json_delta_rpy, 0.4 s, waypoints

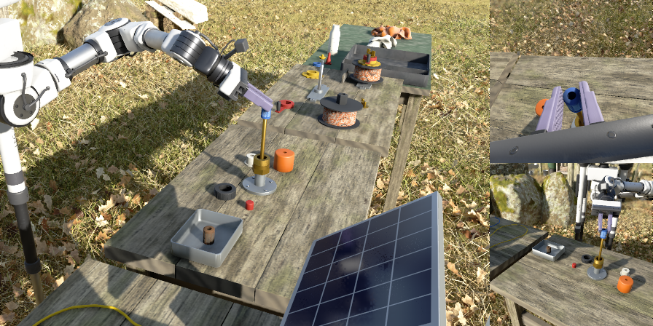R 849 53 230, 84 7 -54, 8 -100 0, 23. Camera 865 -1024 612, -5 89 -45, 99 8 6

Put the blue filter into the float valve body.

{"arm": {"position": {"x": -0.2, "y": 0.1, "z": -60.5}, "rotation": {"roll": 0.0, "pitch": -0.1, "yaw": 0.0}, "grip": 0.15}}
